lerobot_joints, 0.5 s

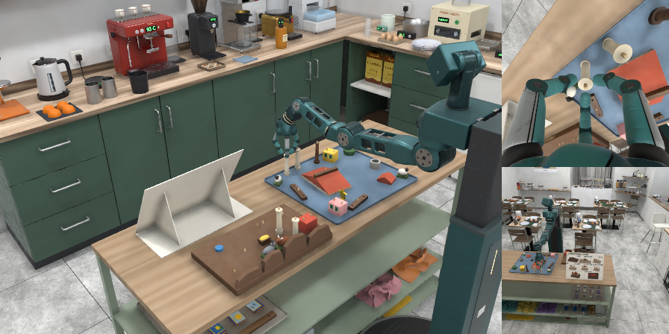R joints 0 75 33 14 -70 160, 745 19 115, 0 0 -100, -94 -34 0, 30, tips 0 -24 152, 20 11 152, -20 11 152. Torso joints 542. Base. Camera -636 1324 1111, 68 -54 -49, -64 -77 -4
{"j1.pos": 0.5, "j2.pos": 74.6, "j3.pos": 33.1, "j4.pos": 13.5, "j5.pos": -70.1, "j6.pos": 159.6, "grip.pos": 20, "thumb_x.pos": 0.0, "thumb_y.pos": -24.2, "thumb_z.pos": 151.9, "index_x.pos": 19.6, "index_y.pos": 11.3, "index_z.pos": 151.8, "middle_x.pos": -19.8, "middle_y.pos": 11.5, "middle_z.pos": 151.8, "t1.pos": 541.9, "forward.pos": 0.0, "left.pos": 0.0, "turn_left.pos": 0.0}

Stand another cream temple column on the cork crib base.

{"j1.pos": 0.4, "j2.pos": 72.1, "j3.pos": 31.6, "j4.pos": 13.9, "j5.pos": -66.1, "j6.pos": 158.5, "grip.pos": 22, "thumb_x.pos": 0.0, "thumb_y.pos": -24.9, "thumb_z.pos": 152.7, "index_x.pos": 21.3, "index_y.pos": 12.1, "index_z.pos": 152.6, "middle_x.pos": -21.5, "middle_y.pos": 12.3, "middle_z.pos": 152.6, "t1.pos": 541.9, "forward.pos": 0.0, "left.pos": 0.0, "turn_left.pos": 0.0}
